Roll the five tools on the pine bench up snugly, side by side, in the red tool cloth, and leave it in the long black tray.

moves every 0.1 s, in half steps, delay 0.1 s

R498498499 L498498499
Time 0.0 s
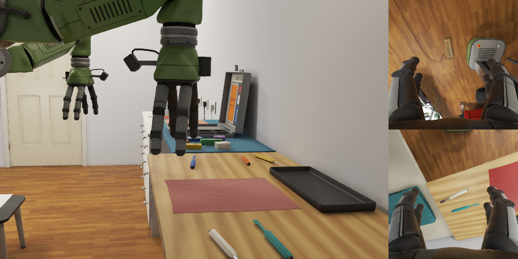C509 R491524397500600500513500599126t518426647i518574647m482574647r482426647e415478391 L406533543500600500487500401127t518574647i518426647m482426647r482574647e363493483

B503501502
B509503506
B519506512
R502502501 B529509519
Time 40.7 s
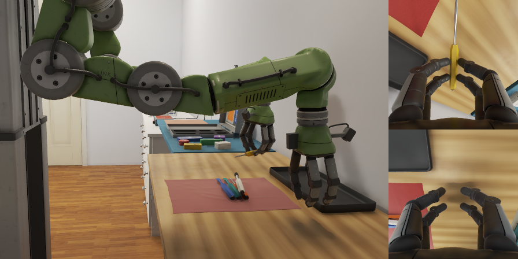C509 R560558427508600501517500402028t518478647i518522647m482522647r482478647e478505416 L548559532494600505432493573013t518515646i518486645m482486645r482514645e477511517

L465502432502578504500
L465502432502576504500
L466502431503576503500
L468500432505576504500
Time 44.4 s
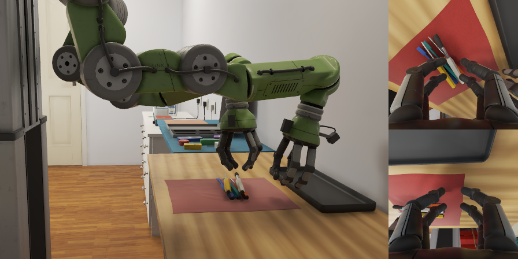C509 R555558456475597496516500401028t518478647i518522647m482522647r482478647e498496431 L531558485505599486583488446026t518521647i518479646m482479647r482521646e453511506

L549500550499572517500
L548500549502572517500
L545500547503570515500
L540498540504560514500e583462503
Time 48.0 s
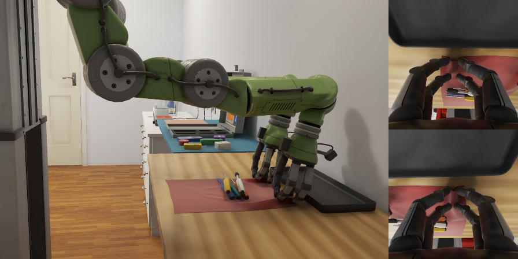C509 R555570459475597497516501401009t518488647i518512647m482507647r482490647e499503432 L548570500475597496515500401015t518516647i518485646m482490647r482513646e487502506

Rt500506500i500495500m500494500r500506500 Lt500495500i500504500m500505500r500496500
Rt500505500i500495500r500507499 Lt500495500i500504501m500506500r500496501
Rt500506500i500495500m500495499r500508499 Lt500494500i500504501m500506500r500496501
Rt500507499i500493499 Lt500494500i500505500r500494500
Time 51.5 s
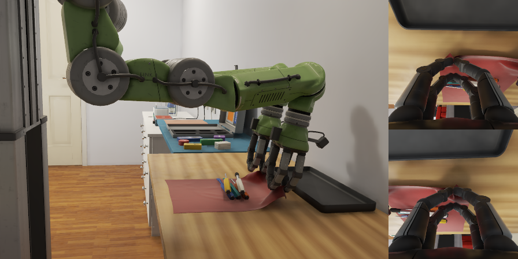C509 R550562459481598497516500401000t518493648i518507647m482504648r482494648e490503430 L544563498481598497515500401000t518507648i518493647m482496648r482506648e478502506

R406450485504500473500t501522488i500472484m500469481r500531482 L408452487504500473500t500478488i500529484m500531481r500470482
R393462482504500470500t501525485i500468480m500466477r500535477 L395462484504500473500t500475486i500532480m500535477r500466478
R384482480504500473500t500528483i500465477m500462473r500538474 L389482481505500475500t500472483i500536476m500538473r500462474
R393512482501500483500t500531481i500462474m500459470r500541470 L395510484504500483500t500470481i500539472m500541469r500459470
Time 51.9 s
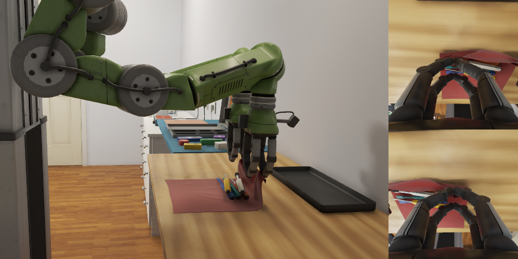C509 R533554456500600501516500401000t518493648i518506647m482504648r482495648e466507421 L527554496500600499515499401000t518507648i518493647m482496648r482505648e452507506

R409538485501500493500t500533478i500459470m500456465r500544466 L410536486t501468479i500542469m500544465r500457466
R434554490 L435552491501500498500
R458556494t501531481i500462474m500460470r500541470 L460556496r500457466
R480540496t501526483i500467478m500464474r500536475 L480540496t500472482i500537474m500539471r500462472
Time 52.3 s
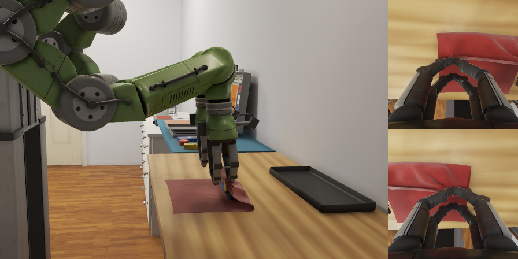C509 R515559453509600502516500401000t518493648i518506646m482504648r482495648e446512410 L509559493509600501515500401000t518507648i518494647m482496648r482505648e430513510

R491520498t501512492i500483490m500483488r500518488 Lt500486491i500519488m500519486r500480487
Rt500497497i500503498m500504497r500497497 Lt500503498i500498498m500497497r500503497
Rt500492499i500509501m500511499r500490499 L497500500t501507499i500491500m500489499r500510499
Rt500492499i500511501 Lt501508500i500490501
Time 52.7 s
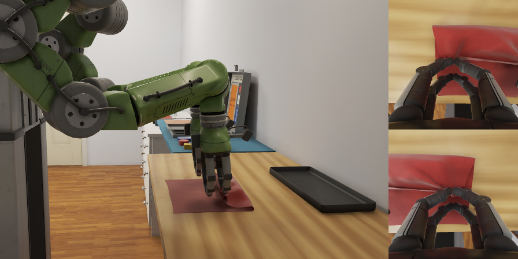C509 R512565453508600502516500401000t518492647i518506645m482505647r482494647e444515409 L506564492509600501515500401000t518508647i518493646m482495647r482506647e427515510

Rt500494501i500509502m500507501r500493501
Rt500498500i500503500 Lt500502500i500497500m500497500
hold
R491488498t500501500i500499500 L493488499i500501500
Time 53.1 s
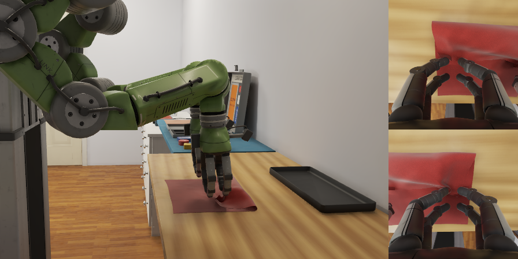C509 R512564453508600502516500401016t518484646i518516646m482515647r482485647e444515409 L506565492509600501515500401016t519516647i518484647m482485647r482515647e427515510

R478470498t500499500i500501500m500502500r500498500 L478470498i500499500m500499500r500501500
R454464490499500502500t500494500i500506500m500507500r500493500 L453464495500500503500t500506500i500494500m500493500r500506500
R428474480499500504500t500490500i500509500m500510500r500490500 L424472495499500507500t500510500i500490500m500490500r500510500
R409486475498500509500 L404486497498500509500
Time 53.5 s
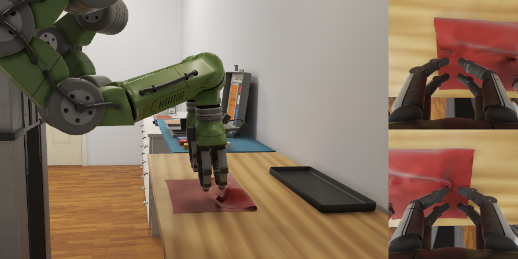C509 R508560452508600502516500401018t518483646i518517646m482517647r482483647e442512406 L502560492508600501515500401017t519516646i518483646m482484647r482516647e424513511

R402496472497500510500e474500471 L397496496498500509500e440544526
R411502473497500510500 L404502497500500510500i500498500e450546526
R428504477499500507500i500501500 L426504496500500510500e460522524
R453506485499500507500 L452506499e473502517
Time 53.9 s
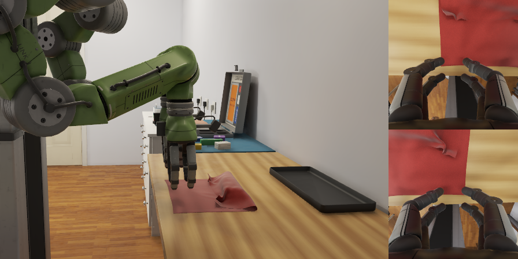C509 R489558447503600500516500401034t518475646i518524646m482525647r482475647e432513397 L482558491504600500515499401035t519525647i518475646m482476647r482525647e411517517

R479504494e497528495 L477502499
R496502499e505522504 Le499496502
hold
hold
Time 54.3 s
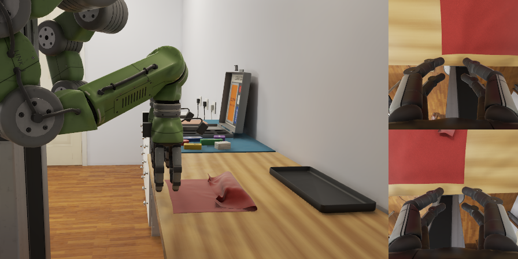C509 R483559445500600500516500401034t518475646i518525646m482525647r482475647e430517393 L476558491501600500515500401035t519525647i518475646m482475647r482525647e407518519

hold
hold
L501502498
R502502501 L503502500
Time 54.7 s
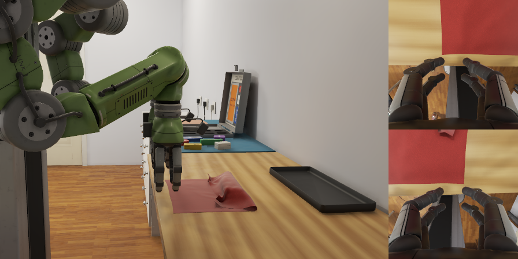C509 R483559445500600500516500401034t518475646i518525646m482525647r482475647e430518394 L476559491500600500515500401035t519525647i518475646m482475647r482525647e408517519

L503502500
hold
hold
R500502500 L500502500
R503516503 L503516500
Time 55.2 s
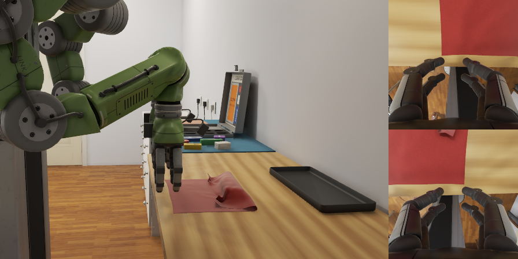C509 R484559445500600500516500401034t518475646i518525646m482525647r482475647e430518394 L476559491500600500515500401035t519525647i518475646m482475647r482525647e408518519

R506532505 L506534499
R507544504 L506544499
R504546501 L504546498
R502542501 L501540498
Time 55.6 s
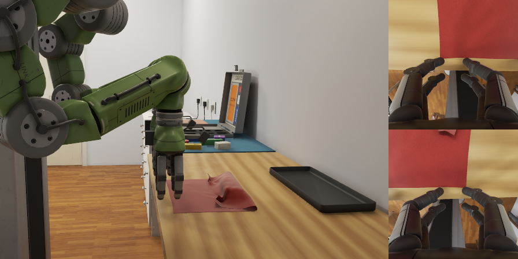C509 R484565446500600500516500401034t518475646i518525646m482525647r482475647e431521395 L477565491500600500515500401035t519525647i518475646m482475647r482525647e408521519

R500534500 L500534500
R498520499 L500518500
Rt500502500i500498500m500497500r500503500 Lt500497500i500502500m500503500r500497500
R499506502t500504500i500496500m500495500r500505500 L498504499t500496500i500504500m500505500r500495500
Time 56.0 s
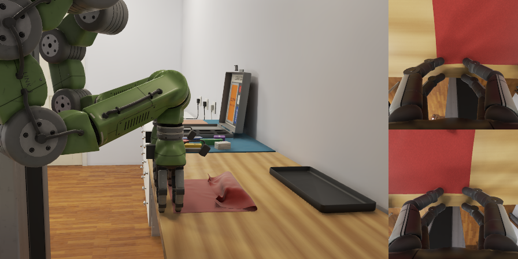C509 R485571446500600500516500401034t518475646i518525646m482525646r482475646e430524394 L478571491500600500515500401034t519525646i518475646m482475647r482525646e408524519

R499504502500500500500 L500504497t500495500
R497504503t500504500i500496500m500495500r500505500 L500504497t500495500i500505500m500505500r500495500
R497504503t500504500i500496501m500495500r500505500 L500504497t500495500i500504500m500505500r500495500
R499504504t500504500m500495500r500505500 L500504497t500495500i500504500m500505500r500496500
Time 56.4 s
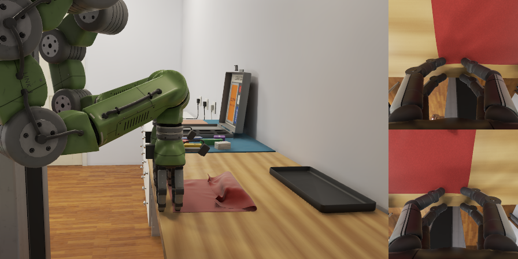C509 R485571446500600500516500401027t518478646i518521646m482521646r482479646e430524394 L478571490501600500515500401027t519521647i518479646m482479646r482521646e408524519

Rt500504500i500496500m500495500r500505500 L500504497t500495500i500504500m500505500r500495500
R500504503t500505500i500496500m500495500r500505500 Lt500495500i500504500m500505500r500495500
R499504504t500505500i500496500m500495500r500505500 L498504499t500495500i500504500m500505500
Rt500505500i500496500m500495500r500505500 L500504497t500499500i500504500m500505500r500495500
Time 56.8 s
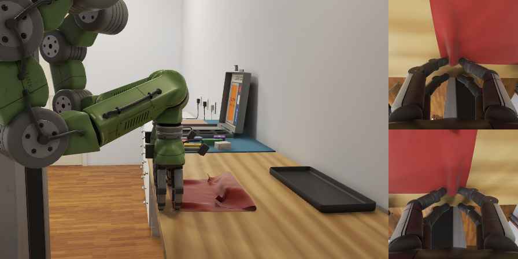C509 R484571447500600500516500401020t518481647i518517646m482516646r482485647e431524394 L478571489501600500515500401018t519517647i518483646m482485647r482515646e408524519

R499504502t500505500i500496500m500495500r500505500 Li500504500m500505500r500495500
Rt500501500i500496500m500495500r500505500 L500504500i500504500m500505500r500495500
Ri500496500m500495500r500505500 Li500505500m500505500r500495500
Ri500496500m500495500r500505500 Li500505500m500505500r500495500
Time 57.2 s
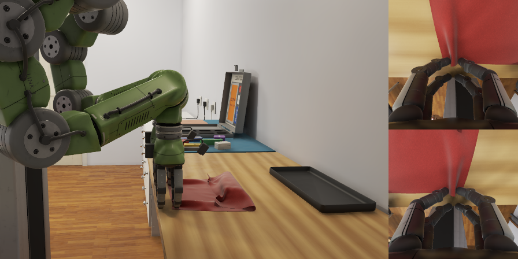C509 R484571448501600501516501401011t518485647i518512646m482510647r482491647e431524394 L478571489501600500515500401012t519516647i518488646m482490647r482510646e409524520

Ri500496500m500495500r500505500 Li500505500m500505500r500495500
Ri500496500m500495500r500505500 Li500505500m500505500r500495500
Ri500496501m500494500r500506500 Li500505500m500506500r500494500
Ri500496500m500493499 Li500505500m500507499r500494499
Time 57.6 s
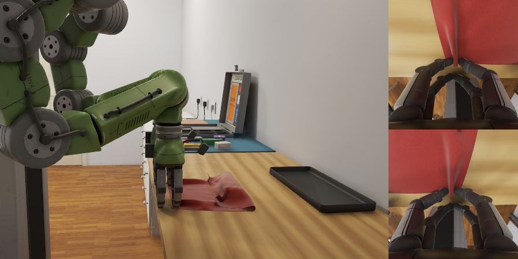C509 R484571448500600501516500401008t518484647i518508646m482507647r482494647e431524394 L478571489501600500515500401007t519516647i518493647m482493647r482507647e409524519

Ri500495500r500506499 Li500505500r500493499
Ri500494500 Lt500492497i500509495m500513493r500487493
Rt500510497i500488494m500483492r500517492 Lt500480491i500524484m500529482r500471482
Rt500521490i500474483m500468480r500532480 Lt500471484i500534472m500541469r500459469
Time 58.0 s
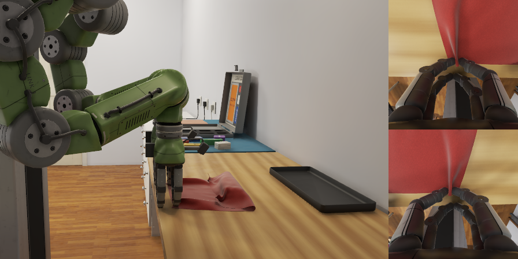C509 R484571448500600500516500401003t518484647i518503647m482507648r482494648e432524394 L478571489500600500515500401001t519516647i518499646m482494648r482506648e409524519

Rt500530483i500464470m500457466r500544465 L499504502500500500500t500470483i500536471m500542468r500458468
Rt500530483i500463470m500457466
Rt500529483
R504496498500500497500m500458467 L503496500501500498500
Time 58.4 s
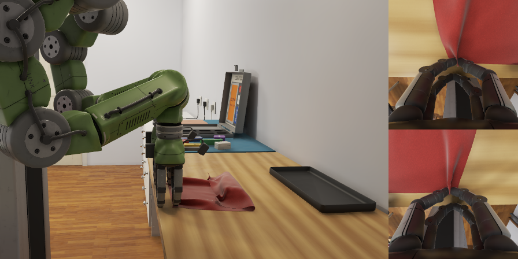C509 R484571448500600500516500401000t518487646i518501646m482505647r482496647e432524394 L478571489500600500515500401000t519514646i518499645m482496647r482505647e409524519

R512484502499500494500 L508482499501500496500
R516470505501500493500 L516470500501500493500
R515464507501500493500 L517464498501500493500
R509472505 L511472499
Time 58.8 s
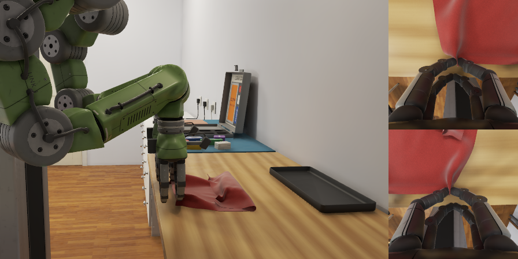C509 R487567449503600501516500401000t518487646i518501646m482505647r482496647e432524395 L480567489503600500515500401000t519514646i518499645m482496647r482505647e410524519

R504488501500500497500 L506486499501500496500
L502498501501500498500
hold
Ri500464471
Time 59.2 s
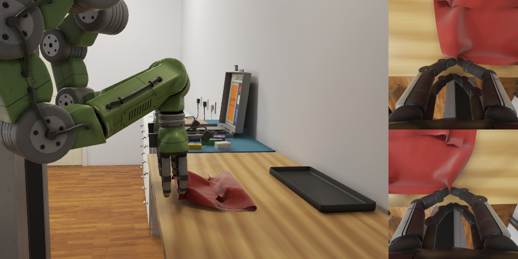C509 R488565449505600501516500401000t518487646i518501646m482505647r482496647e433523395 L481564489505600501515500401000t519514646i518499645m482496647r482505647e411523519

hold
hold
hold
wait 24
R516480503502500494500 L516480503501500496500
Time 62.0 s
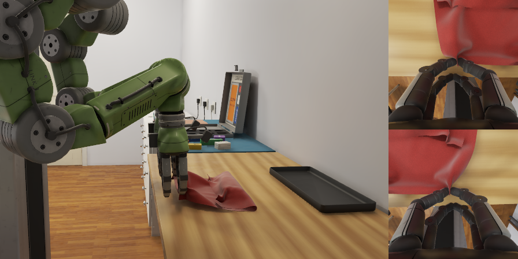C509 R488565449505600501516500401000t518487646i518501646m482505647r482496647e433523395 L481565489505600501515500401000t519514646i518499645m482496647r482505647e411523519

R533458507502500488500 L535458505502500488500
R554440510503500484500 L553438507503498484500
R565432512503500484500 L565430509502500481500
R574430511503500484500 L574430511503500484500
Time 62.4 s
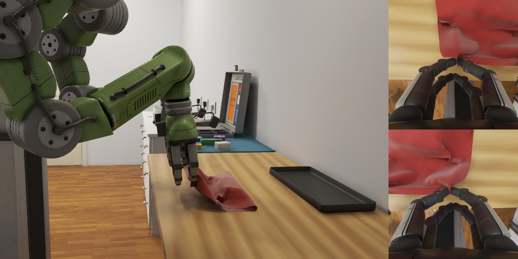C509 R496556450513599502516500401000t518487646i518501646m482505647r482496647e435521398 L489555490513599502516500401000t519514646i518499645m482496647r482505647e414521517

R576438511501500486500 L577438514503500487500
R579450510502500488500 L580450513502500488500
R582462513500500490500 L582464513500500490500
R587484514 L588484512
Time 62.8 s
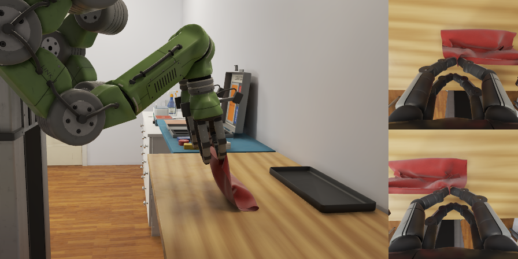C509 R512544453521598504516500401000t518487646i518501646m482505647r482496647e443518407 L506544492522598503515500401000t519514646i518499645m482496647r482505647e425518511

R590506514 L591506515501500498500
R588530512500500503500 L590530514500500503500
R582546513499500507500 L582546513499500507500
R570560513498500512500 L571560511498500512500
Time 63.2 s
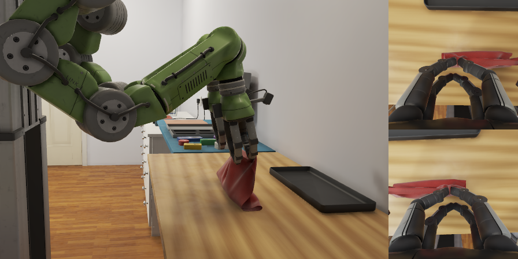C509 R530546455521598503516500401000t518487646i518501646m482505647r482496647e456517416 L524546495520598503515500401000t519514646i518499645m482496647r482505647e441518507

R554570510499500514500 L555570509497500513500
R536576506499500517500 L537576505497500516500
R520572504499500517500 L522574502496500517500
R504562501499500517500 L504564501496500517500
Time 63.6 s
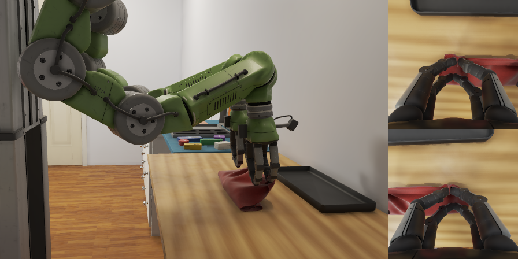C509 R541561457509600501516500401000t518487646i518501646m482505647r482496647e468519422 L535561497509600502515501401000t519514646i518499645m482496647r482505647e454520506

R493550499499500514500t500528484m500458468r500542467 L493550499496500515500i500535473m500541469r500459469
R491530498499500507500t500522489i500474481m500468478r500532478 L491528498t499478489i500525482m500531479r500469479
R494510501500500503500t500509497i500495495m500491493r500509493 L494510498499500502500t499491496i500504495m500509493r500491493
R497500500t500499501i500511501m500508499r500492499 Lt499500500i500488501m500492499r500508499
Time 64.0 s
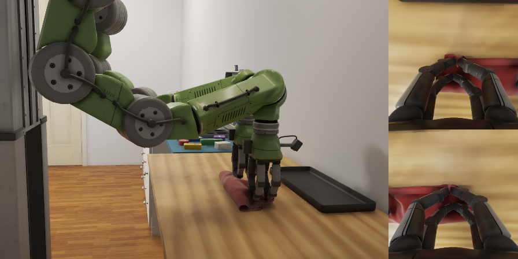C509 R540569457500600500516500401000t518487646i518502646m482505647r482495647e472521423 L534569497500600500515500401000t519514646i518499645m482495647r482505647e459521506

Rt500497501i500513501m500510500r500490500 Lt500502501i500486502m500490500r500510500
Ri500513501 Lt500504502i500486503
Ri500507501r500494501 Lt500503501i500493501
Ri500502500m500502500 Lt500501500i500498500
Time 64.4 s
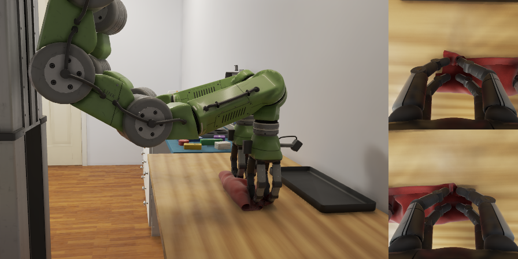C509 R540569457500600500516500401014t518485647i518515646m482513647r482487647e472521423 L534569497500600500515500401015t518515647i518485647m482487646r482514646e459521506

R497494500t500498500i500501500m500503500r500495500 L497494500t500502500i500499500m500496500r500503500
R498474499t500493500i500506500m500508500r500490500 L499476502t500507500i500493500m500491500r500508500
R501450496r500490500 L500454500500496500500t500513500i500488500m500486500r500513500
R502436473r500495500 L498442490500482500500t500516500i500483500m500483500r500517500
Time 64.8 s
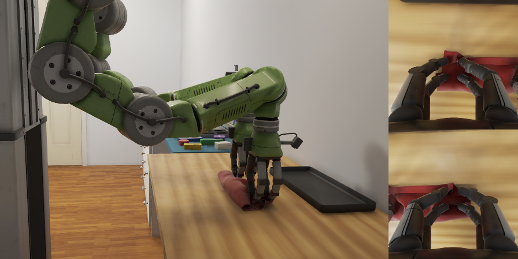C509 R540566457500600500516500401022t518481647i518518647m482518647r482481647e472520423 L534567497500600500516500401023t518520647i518481647m482481647r482519646e459520506

R500438443 L494446479500462500500t500518500i500482500m500482500r500519500
R498454413 L487466471502446501500t500514500i500484500m500485500r500516500
R498470395e480472468 L485484467502434501500i500490500m500490500
R497478387 L485494465500430500500
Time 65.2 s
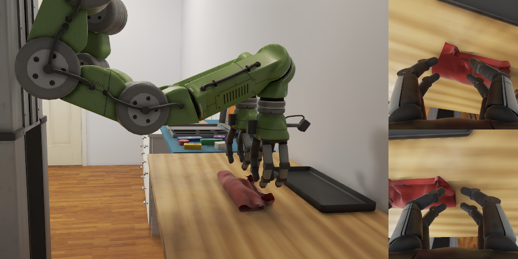C509 R541555444501600501516501401028t518478647i518522647m482522647r482477647e471514420 L533558493500600500543500410063t518540647i518461647m482461647r482539647e460517505

R497480389e488486483 L485496465500430500500e495498491
R499484406 L485498465500430500500e494496492
R499486429e498498490 L485496465500430500500e494494492
R497492459e501502493 L484498466498430499500e494496492
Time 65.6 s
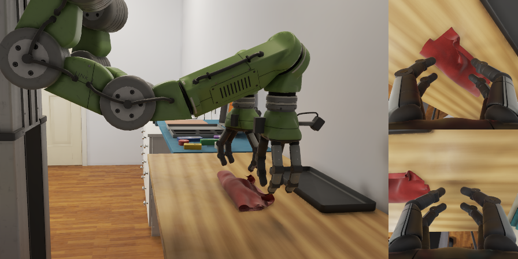C509 R540551424500600501516501401028t518478647i518522647m482522647r482477647e467511414 L530557485500600501581500442067t518541647i518458647m482458647r482542647e459517503

L484496466498428499500e494496492
Re503502500 L484496466498428499500e496496492
R497500500 L484496469499432502500
L486498473499442502500
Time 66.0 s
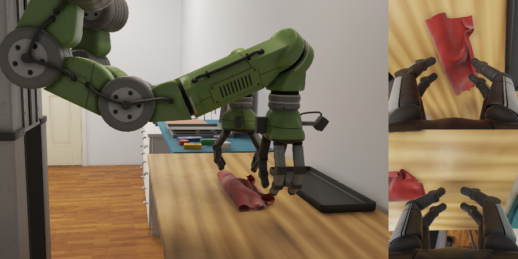C509 R540551420500600500516500401028t518478647i518522647m482522647r482477647e467512413 L527556478500600500599500489067t518541647i518458647m482458647r482542647e457516501

L489496478500456500500
L495496488500474500500
hold
L497500500
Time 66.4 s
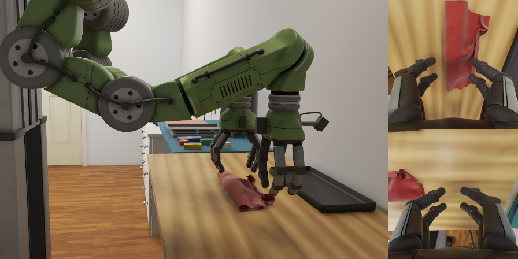C509 R540551420500600500516500401028t518478647i518522647m482522647r482477647e467512413 L526556474500600500599500516067t518541647i518458647m482458647r482542647e457517500

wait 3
L499498502
R497496500 L497498503
hold
hold
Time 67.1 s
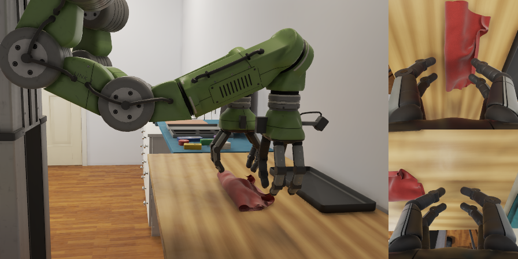C509 R540551420500600500516500401028t518478647i518522647m482522647r482477647e467512413 L525556475499600500599500515067t518541647i518458647m482458647r482542647e457517500

L497498500
hold
L500510500
Re502502501 L503532500e499510502
L503548503
L500552503
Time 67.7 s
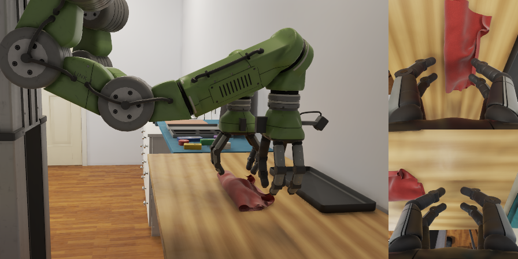C509 R540551420500600500516500401028t518478647i518522647m482522647r482477647e467512413 L526559475499600500599500515067t518541647i518458647m482458647r482542647e457518500

L499548502
L498544499
L497534500
hold
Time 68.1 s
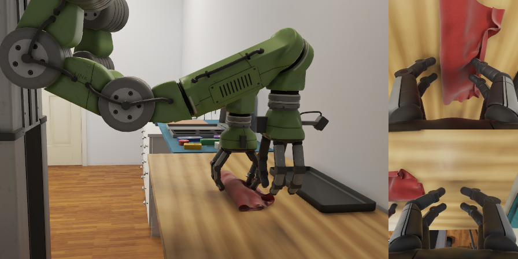C509 R540551420500600500516500401028t518478647i518522647m482522647r482477647e467512413 L526569475499600500599501516067t518541647i518458647m482458647r482542647e456523500

L499502502
hold
Lt500494500i500506500m500506500r500494500
Lt500489500i500511500m500511500r500489500
